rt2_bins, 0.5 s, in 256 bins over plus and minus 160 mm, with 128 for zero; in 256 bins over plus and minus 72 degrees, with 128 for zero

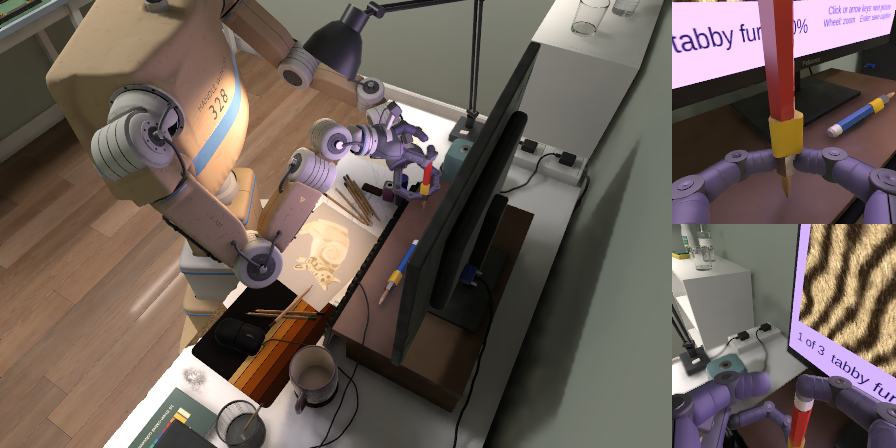R 531 -74 334, 88 32 -35, 35 -94 2, 18, tips 0 -18 130, 0 17 129. L 536 -100 193, 41 -87 -26, -91 -42 -3, 9, tips 0 14 130, 0 -11 131. Base. Camera 373 -811 1020, -4 61 -79, 100 3 -3

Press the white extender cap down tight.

0 128 129 123 128 128 128 211 128 128 128 128 130 129 128 128 128 128 128 128 255 128 128 128 128 128 128 128 128 128
